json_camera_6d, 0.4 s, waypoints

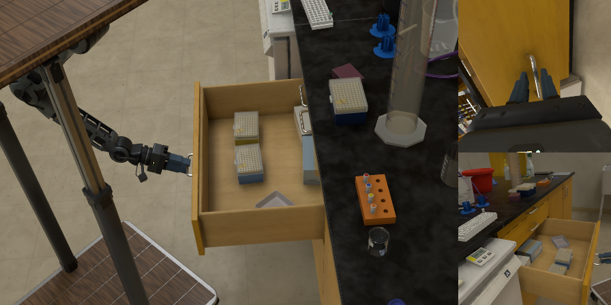R -148 46 2090, 96 25 15, -29 68 68, 27. Camera 2118, -9 -69 -72
{"arm": {"position": [-0.148, 0.046, 2.090], "rotation": [-0.066, 0.694, -0.717, -0.285, 0.675, 0.680], "gripper": 0.027}}

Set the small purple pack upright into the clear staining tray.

{"arm": {"position": [-0.176, -0.004, 2.037], "rotation": [-0.167, 0.678, -0.716, -0.356, 0.636, 0.685], "gripper": 0.027}}
